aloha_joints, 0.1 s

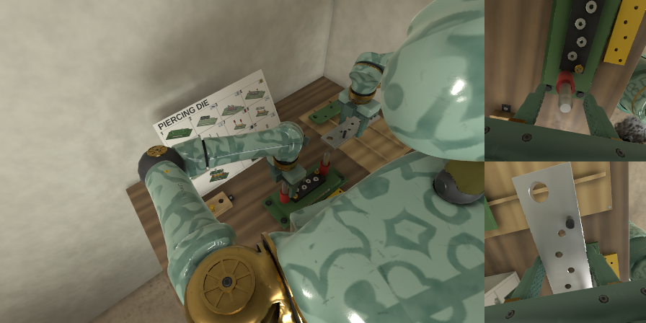R joints 99 49 -110 108 -118 87 -72, 444 -242 157, 0 0 -100, -96 -26 0, 58. L joints 83 19 -101 111 103 -96 48, 355 30 112, 0 0 -100, -97 -25 0, 56. Torso joints 389. Base. Camera -12 215 779, 60 -12 -79, -33 -94 -12
[1.451, 0.325, -1.762, 1.930, 1.806, -1.684, 0.842, 0.51, 1.733, 0.863, -1.924, 1.886, -2.058, 1.516, -1.260, 0.53, 0.389, 0.000, 0.000, 0.000]

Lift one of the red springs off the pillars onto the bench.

[1.436, 0.324, -1.770, 1.926, 1.780, -1.677, 0.846, 0.51, 1.721, 0.927, -1.944, 1.780, -2.035, 1.484, -1.413, 0.43, 0.389, 0.000, 0.000, 0.000]
